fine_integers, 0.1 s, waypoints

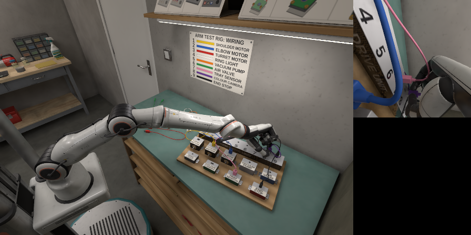R 911 -402 69, 31 -68 -67, 92 39 3, 0, tips 22 53 155, 26 80 158, 9 64 88, -14 62 79, -32 60 72. Base. Camera 273 -674 731, 38 70 -60, 85 -52 -7
91124,-40245,6854,13218,19649,-5529,0,2165,5259,15474,2566,7976,15778,941,6445,8802,-1448,6170,7909,-3189,6003,7188,0,0,0

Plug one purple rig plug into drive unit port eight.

91089,-39668,6889,13211,19650,-5535,0,2524,6389,14959,2769,6777,15167,940,6464,8850,-1460,6173,7895,-3120,6006,7204,-15,-27,0
